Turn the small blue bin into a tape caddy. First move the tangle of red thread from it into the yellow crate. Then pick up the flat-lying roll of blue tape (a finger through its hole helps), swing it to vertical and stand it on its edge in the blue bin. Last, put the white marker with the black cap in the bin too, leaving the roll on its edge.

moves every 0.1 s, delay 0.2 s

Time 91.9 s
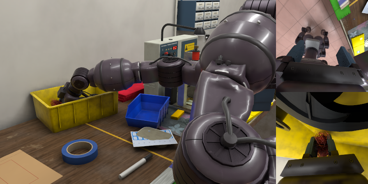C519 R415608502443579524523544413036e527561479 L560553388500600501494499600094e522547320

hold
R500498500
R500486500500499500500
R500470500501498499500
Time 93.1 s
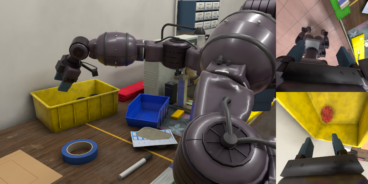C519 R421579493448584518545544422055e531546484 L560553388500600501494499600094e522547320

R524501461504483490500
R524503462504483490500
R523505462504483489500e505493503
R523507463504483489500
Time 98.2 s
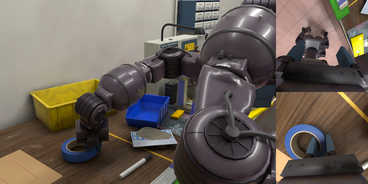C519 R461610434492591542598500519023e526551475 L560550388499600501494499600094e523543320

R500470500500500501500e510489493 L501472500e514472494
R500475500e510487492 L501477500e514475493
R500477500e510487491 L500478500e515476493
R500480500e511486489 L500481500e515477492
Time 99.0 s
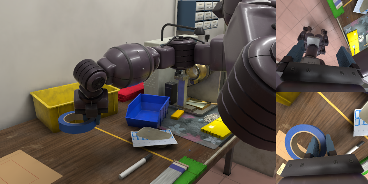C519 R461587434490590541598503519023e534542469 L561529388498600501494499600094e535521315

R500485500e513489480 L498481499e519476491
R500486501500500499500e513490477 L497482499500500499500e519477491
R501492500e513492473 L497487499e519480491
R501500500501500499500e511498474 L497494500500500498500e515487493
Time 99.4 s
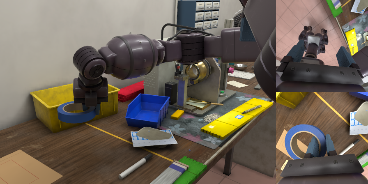C519 R461579434490591541598502519023e540537462 L561520388498600501494499600094e542511311

R500506500501500499500e506506483 L497500500
R500507500 L497503500
hold
hold
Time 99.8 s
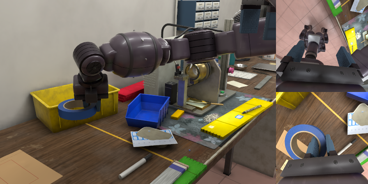C519 R462578434492591542598500519023e544535452 L561517388500600501494499600094e549505308

hold
R500497500
Re499496500
Re498490502
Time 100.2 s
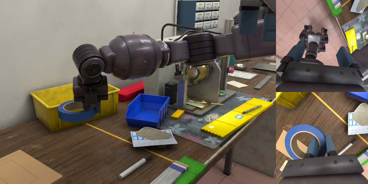C519 R462578434492590542598500519023e544536453 L560517388500600501494499600094e548506308

Re498484504
R501496499e498483503
Re498484502
Re498484501
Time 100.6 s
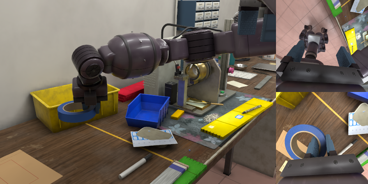C519 R462578434492590542598500519023e544533453 L560517388500600501494499600094e548506308

Re498483501
Re498482500
R500499499499499500500e498483499
Re498484498
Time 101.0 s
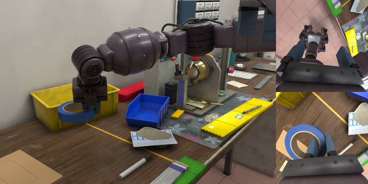C519 R462579434492590542598500518023e543527453 L560517388500600501494499600094e548506308

Re498484497
Re499484496
hold
hold
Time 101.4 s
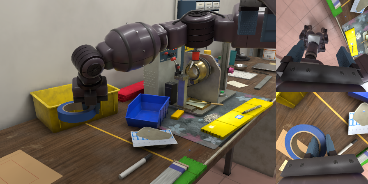C519 R462579434492591542598500519023e542520452 L560517388500600501494499600094e548506308

hold
R504497506502497497500
R510494513505493494500
R514493521507490492500
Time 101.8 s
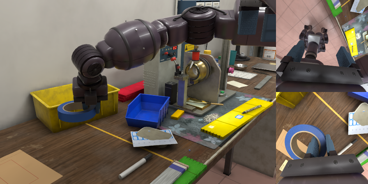C519 R462579434492591541598500519023e542518452 L560517388500600501494499600094e548506308

R517493524508488490500
R517493527509487489500e505487520
R518492527509486488500
R518492527509486488500
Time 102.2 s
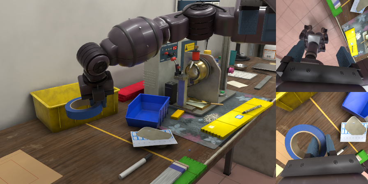C519 R467577441496587548594487531023e543515458 L560517388500600501494499600094e548506308

R517491526509487488500
R517492526509487489500
R517492526509487489500
R518493527509487488500
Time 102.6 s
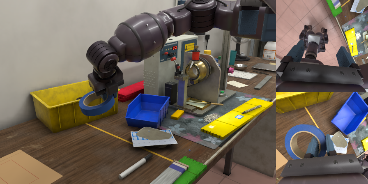C519 R474574452499581559583468545023e546510466 L560517388500600501494499600094e548506308

R517493526509487488500
R516494525509487487500e508489514
R516495524509488487500e508489512
R516495524509489487500e508490512
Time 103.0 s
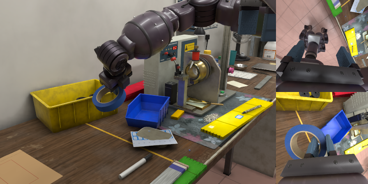C519 R481571463500573569567449554023e550506474 L560517388500600501494499600094e548506308

R516496524508489487500
R515497524508489486500
R515498524509489485500
R515498523509489485500
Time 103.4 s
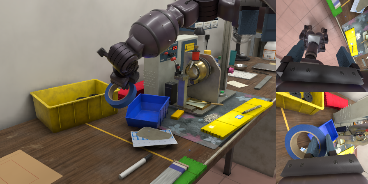C519 R487569473501564577546431556023e553502480 L560517388500600501494499600094e548506308

R515498523508490485500
R515499523508491485500
R515500522509491485500
R514501521509491485500e506494507
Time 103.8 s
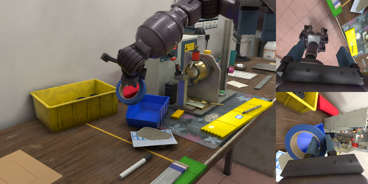C519 R493568483501554584522417552023e557501485 L560517388500600501494499600094e548506308

R514501521509491485500e505494505
R514501521508491485500
R514501521509492484500
R513502521509492484500
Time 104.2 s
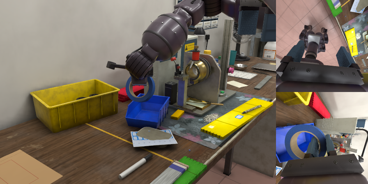C519 R499569492500542591497410542023e559499488 L560517388500600501494499600094e548506308

R512504520509492484500
R512503519508493484500
R512502517508494485500
R510502514507495488500
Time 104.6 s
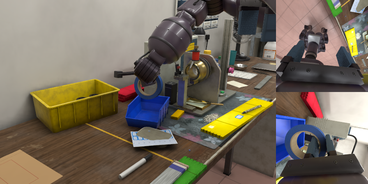C519 R504570500497531595472408529023e562498491 L560517388500600501494499600094e548506308

R507503511505496491500
R503502506503498495500
hold
hold
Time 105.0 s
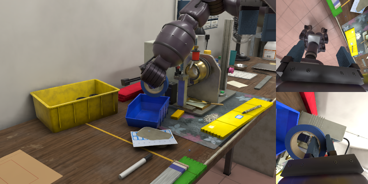C519 R508571506495522597455413518023e563498492 L560517388500600501494499600094e548506308

hold
hold
R497511506
R495522511501501499500e491514493
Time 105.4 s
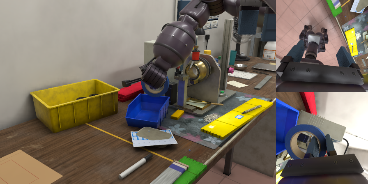C519 R508571507495521598453413517023e563499492 L560517388500600501494499600094e548506308

R495532512e490523493
R496532507e494527498
R499530503e496527499
R501527501
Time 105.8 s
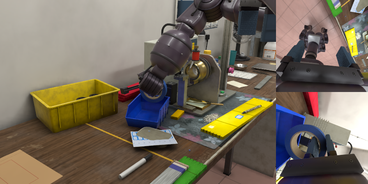C519 R506580511496520598452414516023e560504490 L560517388500600501494499600094e548506308

R500522499500500500500
R500517499
R500509500
hold
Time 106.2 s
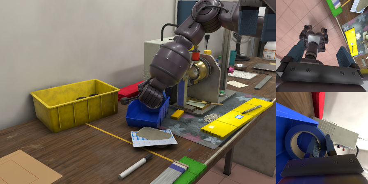C519 R506590511496520598453413516023e558513489 L560517388500600501494499600094e548506308

hold
hold
R500501500500500500522
hold
hold
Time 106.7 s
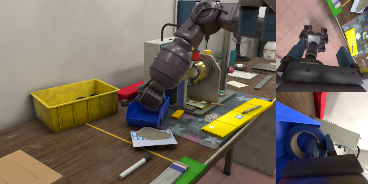C519 R506592511496520598453413516023e558515489 L560517388500600501494499600094e548506308

hold
hold
hold
R500499498
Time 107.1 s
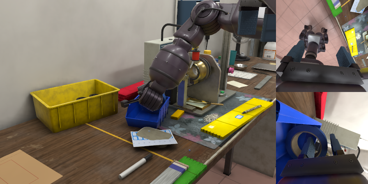C519 R506592511496520598453413516045e558515489 L560517388500600501494499600094e548506308

R500496487
R500493474
R501489464498500500500
R501487463496500499500e494488491
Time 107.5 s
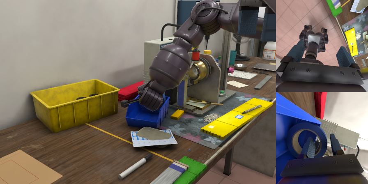C519 R506591508496520598453413516045e558515488 L560517388500600501494499600094e548506308

R501484466490499497500
R500483469485499496500
R501482471481498495500
R500485470480498495500
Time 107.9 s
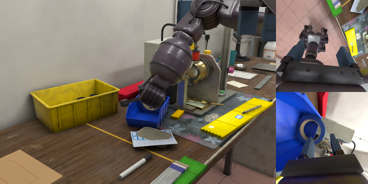C519 R507585493496530595450417524045e556510486 L560517388500600501494499600094e548506309

R499490468480498495500
R497496465480497495500e503489502
R497501463480497495500e500493499
R496504461480497496500e499497497
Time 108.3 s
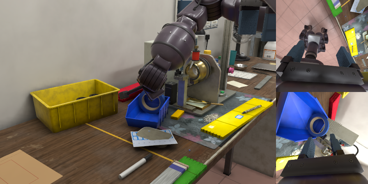C519 R507580481496555584444430543045e559503489 L560517388500600501494499600094e548506308

R496508459480497496500
R496510457480496496500
R496513456480496496500
R495514456480496497500
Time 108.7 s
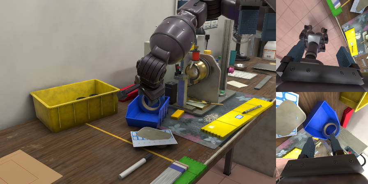C519 R506582465497576565437448558045e559501488 L560517388500600501494499600094e548505308

R495514457479495498500e494508494
R495513456479495498500
R495514456480495498500
R495515456480495498500
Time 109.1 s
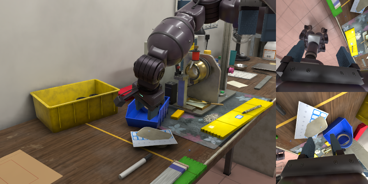C519 R504588447497591541431469565045e557505486 L560517388500600501494499600094e548506308

R496515457480495498500
R496513459480496498500e495515493
R496511466484497499500
R497508475488497499500
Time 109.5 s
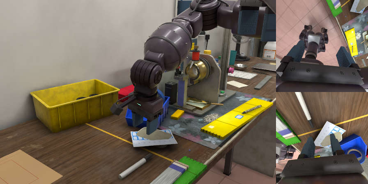C519 R502594429499599514426490566045e554511483 L560517388500600501494499600094e548506308

R499505487
hold
R500500500
R500500500
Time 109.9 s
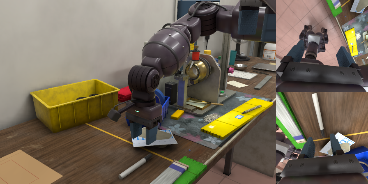C519 R502597420501600500424500565045e553515481 L560517388500600501494499600094e548506308

hold
R498505497
R494513493
R491522490
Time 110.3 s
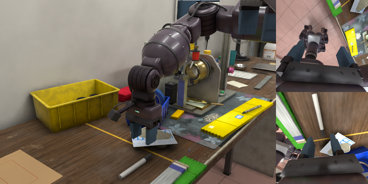C519 R501597420500600500424500565045e553515481 L560517388500600501494499600094e548505308

R490528490500499500500
R492529492
R495527494e495515488
R497524496e496512491
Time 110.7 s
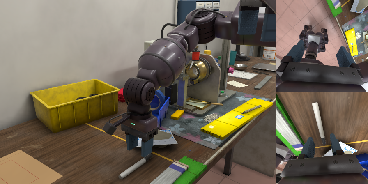C519 R498606416501600500423501564045e550521476 L560517388500600501494499600094e548506308

R499521498e498511494
R499515500e500508497
hold
R500501500
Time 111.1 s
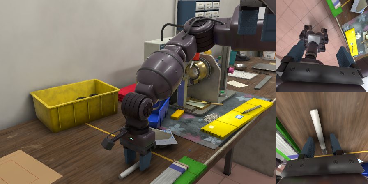C519 R497616415501600500423500564045e548527471 L560517388500600501494499600094e548506308

hold
R500501500500500500460
R500500500500500500460
R500499500500500501460
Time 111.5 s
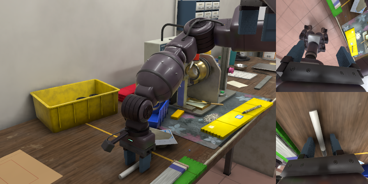C519 R497617415501600500423500564045e548528471 L560517388500600501494499600094e548506308

hold
hold
R500501500500500500465
hold
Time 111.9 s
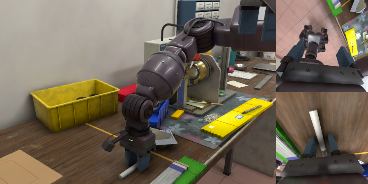C519 R497616415500600500423500564028e548528471 L560517388500600501494499600094e548506308

hold
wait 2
Re499495498
Re496486493
R500500499e494479488
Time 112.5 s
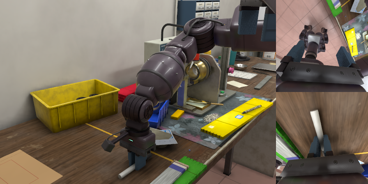C519 R497616415500600500423500564013e548528471 L560517388500600501494499600094e548506308

R500501499499500500500e493477485
Re493477484
Re493478483
R500501499e493479482
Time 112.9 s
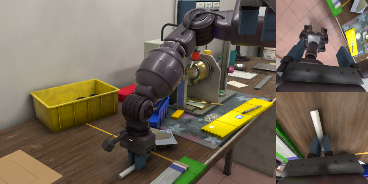C519 R497616415500600500423500564013e546521467 L560517388500600501494499600094e548506308

R500501499500500500500e494480481
Re495482480
Re496483479
R500501499e497484478
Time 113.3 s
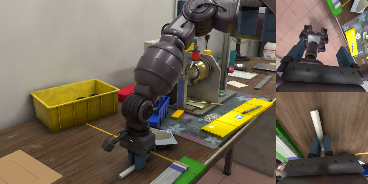C519 R497616415500600500423500564013e544512459 L560517388500600501494499600094e548506308

Re497486478
Re497488481
hold
hold
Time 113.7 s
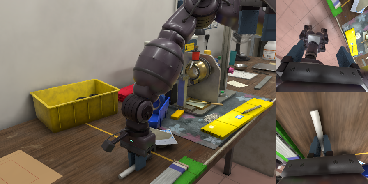C519 R497616415500600500423500564013e542506451 L560517388500600501494499600094e548506308

hold
hold
hold
R500487500500504500500e503492507
R500472500500510500500e506484517
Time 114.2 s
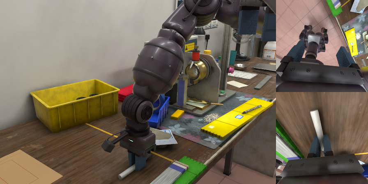C519 R497616415500600500423500564013e542504448 L560517388500600501494499600094e548506308

R499457501499515500500e510478526
R501455504499518499500e511481530
R500460509500519500500e512484529
R501470513500520499500e511489526
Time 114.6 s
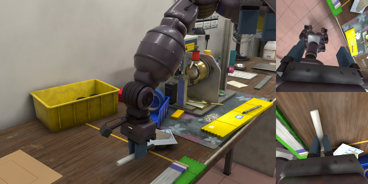C519 R497604415500600500434500575013e544498454 L560517388500600501494499600094e548506308

R502479517500520499500e510493525
R502484519500520499500e510497525
R502490522500519500500e510500524
R502492523500519500500e510498521
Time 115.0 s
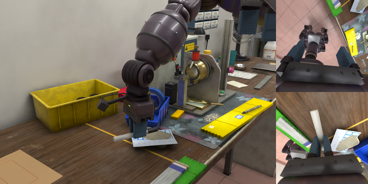C519 R498592421500600500457500590013e548493465 L560517388500600501494499600094e548506308

R504496525500520500500e510501521
R503499526500520499500e510504522
R502501527500520499500
R503500527500519499500
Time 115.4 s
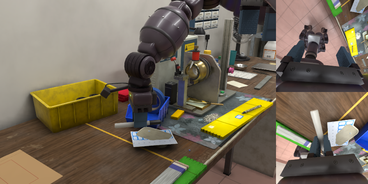C519 R499590430500600500484500599013e553492474 L560517388500600501494499600094e548505308

R503499526500519500500
R503500526500520500500e511501517
R503501527500520500500e512505520
R503501527500520500500
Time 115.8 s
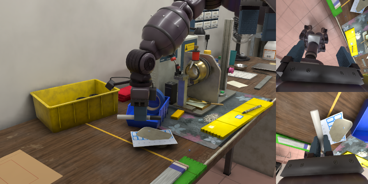C519 R500589441500600500511500599013e557493481 L560517388500600501494499600094e548506308

R503500527500519500500
R502499526500519500500
R503500527500520499500
R503501527500520499500
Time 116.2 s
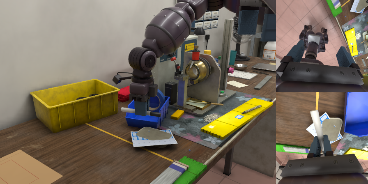C519 R501590452500600500538500592013e561494489 L560517388500600501494499600094e548506308

R503501526500520500500
R503500526500519500500e512504515
R503500527500519500500
R503500528500520500500
